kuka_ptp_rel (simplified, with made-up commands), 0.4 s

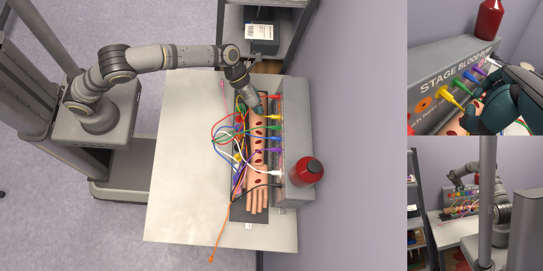R joints 5 34 27 82 112 -57 -45, 639 32 1032, 49 12 -86, 24 -97 0, 6, tips 15 26 90, 15 53 91, 6 37 62. Torso joints 553. Base. Camera 489 -413 1901, -3 35 -94, 100 8 -1

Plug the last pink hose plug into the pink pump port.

PTP_REL {A1 2.48, A2 -10.06, A3 3.32, A4 20.34, A5 -13.41, A6 27.28, A7 -6.82}
GRIP(6.1)
